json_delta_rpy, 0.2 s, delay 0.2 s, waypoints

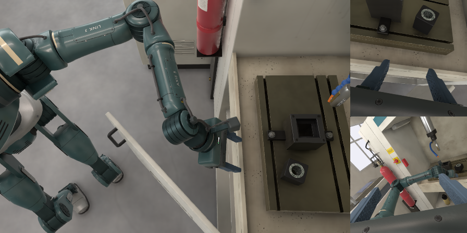R 299 73 1316, 18 98 -7, 93 -20 -32, 110. L 561 465 970, 51 42 -75, 64 -77 1, 71. Camera 623 252 1669, -33 23 -92, 68 73 -7

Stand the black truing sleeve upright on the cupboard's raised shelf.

{"right": {"position": {"x": 0.0, "y": 0.1, "z": 0.0}}, "left": {"position": {"x": 70.0, "y": 43.3, "z": 31.1}, "rotation": {"roll": 2.3, "pitch": -3.0, "yaw": -11.0}}}
